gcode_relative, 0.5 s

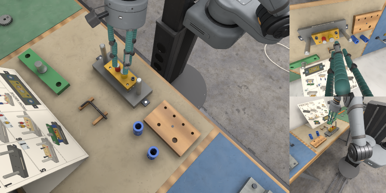R -16 -437 1026, 20 -29 -94, 84 54 1, 35. Base. Camera 243 -643 1564, -24 31 -92, 71 70 5

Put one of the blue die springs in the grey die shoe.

G91 G1 X57.3 Y-21.7 Z24.9 A-3.1 B20.4 C11.4 S41.9
